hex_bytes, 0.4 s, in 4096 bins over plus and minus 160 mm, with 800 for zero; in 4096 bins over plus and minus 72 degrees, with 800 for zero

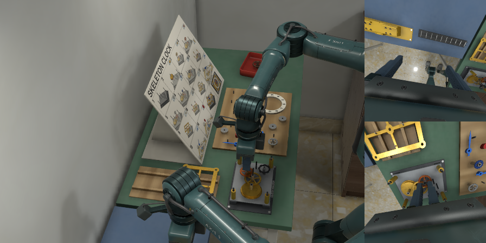R 114 1062 961, 0 100 1, 22 -1 98, 14. L -51 967 634, 0 100 0, 22 0 97, 110. Base. Camera 1139, -4 68 73, 100 7 0

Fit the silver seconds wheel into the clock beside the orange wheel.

7349CE66C801805728E06800800800800800800000800800800
